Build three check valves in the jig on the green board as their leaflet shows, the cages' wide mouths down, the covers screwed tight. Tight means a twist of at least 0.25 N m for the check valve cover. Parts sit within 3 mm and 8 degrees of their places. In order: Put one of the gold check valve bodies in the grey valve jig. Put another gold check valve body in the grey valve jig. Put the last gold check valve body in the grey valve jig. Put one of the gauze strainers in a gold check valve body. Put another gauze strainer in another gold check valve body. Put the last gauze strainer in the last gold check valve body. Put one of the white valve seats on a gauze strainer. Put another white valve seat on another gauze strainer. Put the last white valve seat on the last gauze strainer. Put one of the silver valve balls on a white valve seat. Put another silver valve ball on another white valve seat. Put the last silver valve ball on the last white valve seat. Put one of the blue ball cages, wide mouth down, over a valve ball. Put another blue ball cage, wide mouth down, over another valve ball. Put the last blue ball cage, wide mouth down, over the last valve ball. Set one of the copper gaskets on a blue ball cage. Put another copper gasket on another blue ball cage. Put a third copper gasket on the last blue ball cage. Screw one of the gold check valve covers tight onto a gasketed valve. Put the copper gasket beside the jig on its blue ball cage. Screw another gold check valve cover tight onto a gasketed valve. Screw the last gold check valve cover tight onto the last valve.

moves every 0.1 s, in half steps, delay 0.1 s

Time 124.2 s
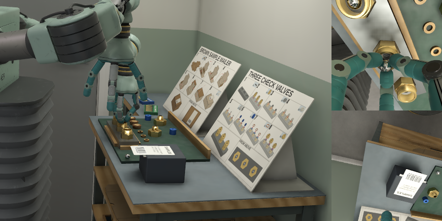C514 R472577575500600500500500600142t500418647i571541647m429541647e458532508 L470622692500600500594500534012t500513647i513493646m488493647e422562743

Lt500499499i499501499m502501499
Lt500501500i501500500m499500500
L498496499t500502500i502499500m498499500
L499484498t500503500i502498500m497498500
L500470492t500504500i503497500m496498500
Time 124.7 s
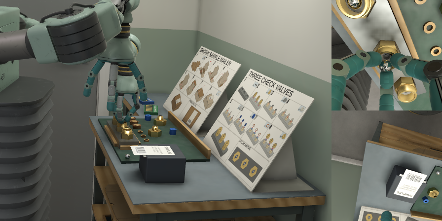C514 R472577575500600500500500600142t500418647i571541647m429541647e458532508 L470622692500600500594500534016t500515647i515492646m486492647e422562743

L505458465t500507500i504497500m495497500
L509456435i503498500
L515464398
L520474372
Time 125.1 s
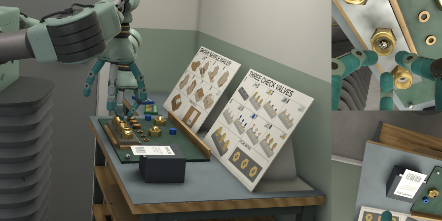C514 R472576576500600500500500600142t500418647i571541647m429541647e458532508 L472616684500600500594500534027t500521647i519489646m482489647e429561740

L522486357
L524496350
L521508348
L522516350
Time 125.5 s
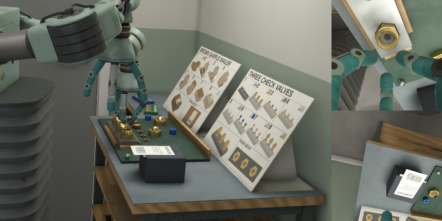C514 R472577575500600500500500600142t500418647i571541647m429541647e458532508 L476615662500600500594500534027t500522647i519489646m481489647e446563725

L518530360
L517540377
L512548411
L508544446
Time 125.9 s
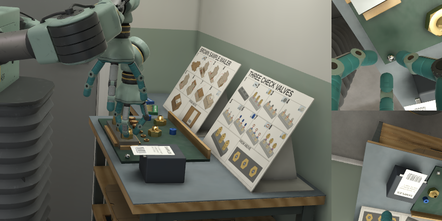C514 R472577575500600500500500600142t500418647i571541647m429541647e458532508 L479620642500600501594500534027t500522647i519489646m481489647e458568708

L502532477
hold
hold
hold
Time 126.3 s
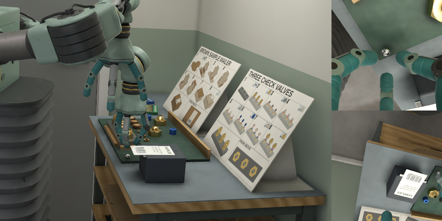C514 R472577575500600500500500600142t500418647i571541647m429541647e458532508 L479625639500600500594500534027t500522647i519489646m481489647e459571706

hold
L498516499
L497534497
L495548497
L498548499
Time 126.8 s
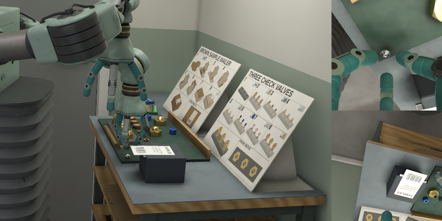C514 R472577575500600500500500600142t500418647i571541647m429541647e458532508 L479628639500600500594500534027t500522647i519489646m481489647e458573705

L498540501
L498528501
L498516501
hold
